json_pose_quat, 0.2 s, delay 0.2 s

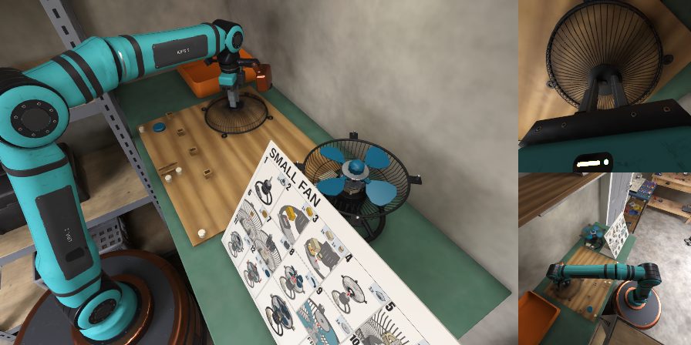R 728 272 65, 0 0 -100, 72 69 0, 24. Base. Camera 385 -523 637, 31 59 -74, 86 -51 -5
{"arm": {"position": [0.728, 0.272, 0.065], "rotation": [0.001, -0.393, -0.920, 0.000], "gripper": 0.024}, "base": [0.000, 0.000, 0.000]}

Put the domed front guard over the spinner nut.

{"arm": {"position": [0.728, 0.272, 0.064], "rotation": [0.000, -0.393, -0.920, 0.000], "gripper": 0.000}}
